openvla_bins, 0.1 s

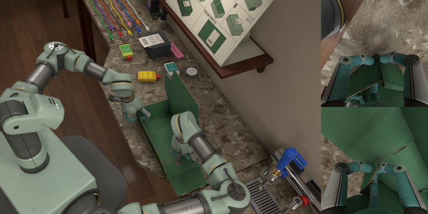R 91 187 1210, 5 54 84, -68 -60 43, 0, tips 0 -12 130, 2 3 132, -8 3 132. L -97 47 1318, 20 57 79, -15 -78 60, 21, tips 0 22 132, 9 -5 133, -20 -12 134. Base. Camera 1075, 7 -63 -77

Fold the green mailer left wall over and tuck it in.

128 128 128 128 128 128 23 128 128 128 128 128 128 128 128 128 128 128 128 128 128 128 29 128 128 128 129 127 128 128 127 128 128 128 128
